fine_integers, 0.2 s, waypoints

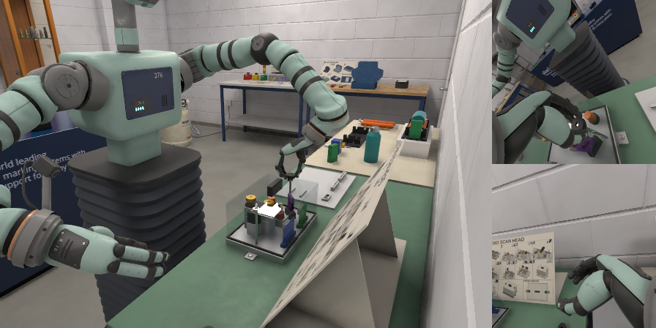R 510 -419 211, 14 81 -57, 99 -17 0, 35, tips 13 15 104, 20 63 105, 6 63 105. L 490 101 132, 0 0 -100, 86 52 0, 18, tips 13 -24 104, 20 -53 105, 5 -55 105. Base. Camera 803 -643 469, -49 80 -36, 85 52 -2
50986,-41875,21150,-18035,-15209,-9436,3542,1260,1502,10447,1975,6301,10516,553,6305,10508,49006,10107,13185,-15428,-27319,-20,1774,1340,-2366,10406,2042,-5333,10512,511,-5468,10463,0,0,0

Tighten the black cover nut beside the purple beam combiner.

50977,-41865,21158,-18033,-15208,-9438,3557,1281,1482,10448,1967,6360,10525,555,6300,10512,49043,10100,13239,-17060,-26316,-25,274,1484,-4352,9716,1801,-4285,10132,497,-4478,10064,-5,3,0
